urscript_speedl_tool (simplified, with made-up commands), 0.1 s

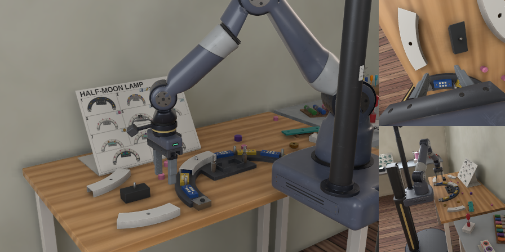R -73 531 1148, -1 100 0, -54 -1 84, 62. Base. Camera 612, 0 32 95, 100 1 0

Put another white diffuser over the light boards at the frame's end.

speedl(in_tool([0.176, -0.143, 0.014, 0.01, 0.00, 0.39]), a=5)
rq_move(110)
set_base([0.000, 0.000, 0.00])
